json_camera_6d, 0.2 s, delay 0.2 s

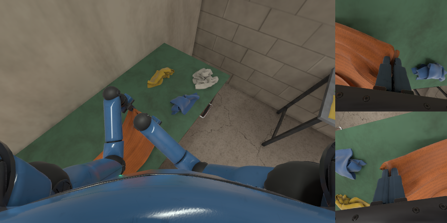R -59 99 771, 20 25 95, -59 81 -9, 4. L -219 -18 837, 18 28 94, 60 -79 12, 8. Base. Head 0 60. Camera 1749, 0 -50 -87
{"right": {"position": [-0.059, 0.099, 0.771], "rotation": [0.786, 0.537, -0.307, -0.586, 0.806, -0.090], "gripper": 0.004}, "left": {"position": [-0.219, -0.018, 0.837], "rotation": [-0.784, -0.539, 0.309, 0.595, -0.794, 0.124], "gripper": 0.008}, "base": [0.000, 0.000, 0.000], "head": [-0.001, 1.051]}

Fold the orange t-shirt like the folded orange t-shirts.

{"right": {"position": [-0.060, 0.100, 0.770], "rotation": [0.786, 0.537, -0.308, -0.585, 0.806, -0.087], "gripper": 0.000}, "left": {"position": [-0.220, -0.017, 0.836], "rotation": [-0.784, -0.539, 0.308, 0.594, -0.795, 0.121], "gripper": 0.006}, "base": [-0.032, 0.025, -0.001], "head": [-0.001, 1.051]}
